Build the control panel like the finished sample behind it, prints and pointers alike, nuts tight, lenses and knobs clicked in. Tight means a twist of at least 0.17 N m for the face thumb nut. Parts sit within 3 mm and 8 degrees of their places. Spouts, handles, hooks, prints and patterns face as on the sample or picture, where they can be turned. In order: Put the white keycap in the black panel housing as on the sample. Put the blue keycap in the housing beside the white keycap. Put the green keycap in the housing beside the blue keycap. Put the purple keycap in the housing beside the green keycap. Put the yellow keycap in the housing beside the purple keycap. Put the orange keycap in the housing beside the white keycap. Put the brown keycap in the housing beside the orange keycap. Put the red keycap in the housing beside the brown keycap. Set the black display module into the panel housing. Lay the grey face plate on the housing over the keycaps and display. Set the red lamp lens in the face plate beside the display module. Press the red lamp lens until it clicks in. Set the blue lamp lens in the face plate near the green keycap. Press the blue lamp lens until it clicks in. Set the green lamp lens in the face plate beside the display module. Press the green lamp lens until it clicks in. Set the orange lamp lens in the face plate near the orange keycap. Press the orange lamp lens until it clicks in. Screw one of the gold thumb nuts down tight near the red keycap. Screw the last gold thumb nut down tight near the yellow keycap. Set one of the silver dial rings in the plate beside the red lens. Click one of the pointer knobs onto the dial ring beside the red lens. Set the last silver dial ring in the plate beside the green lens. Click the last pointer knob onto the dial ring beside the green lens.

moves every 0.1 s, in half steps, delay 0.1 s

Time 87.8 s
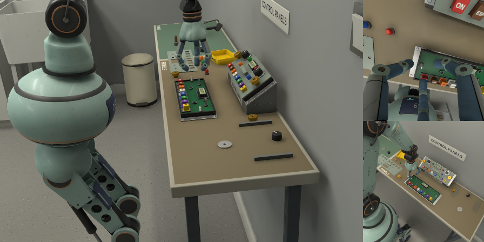C525 R503616605500600499491499400045t500470647i527515646m473515646e456482591

R475502640502454500500
R474502642502452500500
R475502640502452500500
R477502638504454501500
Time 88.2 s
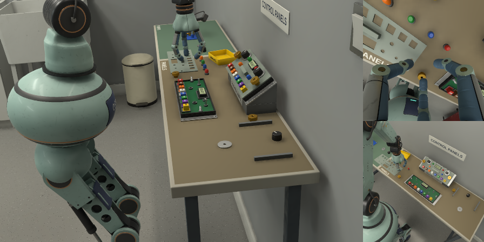C525 R497616635500600498526498403045t500470647i527515646m474515646e455484604

R478506634504456501500
R479518616502462500500
R484528593502468500500
R490528561502478502500
